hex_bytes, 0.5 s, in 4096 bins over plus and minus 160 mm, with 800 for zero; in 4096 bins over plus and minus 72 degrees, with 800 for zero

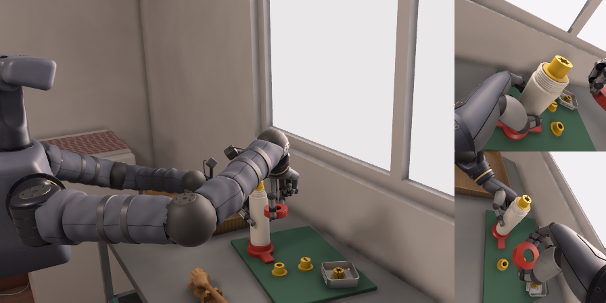R 96 525 1208, 0 100 0, 27 0 96, 53, tips 15 11 124, 24 79 125, 6 79 125, -10 40 61, -21 40 55. L 64 609 1334, 50 50 -71, -82 0 -58, 44, tips 16 -15 124, 24 -72 125, 7 -75 125, -10 -43 56, -22 -42 51. Base. Camera 725, -1 29 96, 100 5 0

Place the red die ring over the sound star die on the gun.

A1EBA45108077FE5E29B08008008008008008008008008008018007DF7F88077D7800800800800800800B23800800800800800800800800800800800800800800800800800800
